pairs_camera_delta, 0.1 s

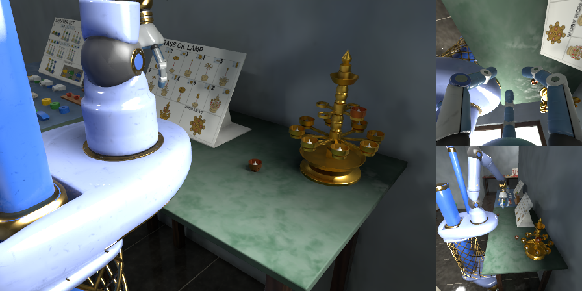R -171 -170 974, 15 94 30, 98 -18 8, 50, tips 0 -33 147, 29 17 146, -28 16 146. Base. Camera 500, 0 -90 -44

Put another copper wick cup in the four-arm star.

position x=-55 y=+11 z=+27 rotation rx=-1.0 ry=+9.2 rz=+6.2 grip=+1 index index_x=+0 index_y=+0 index_z=+0 middle middle_x=+0 middle_y=+0 middle_z=+0 | base forward=+0 left=+0 turn_left=+0.0
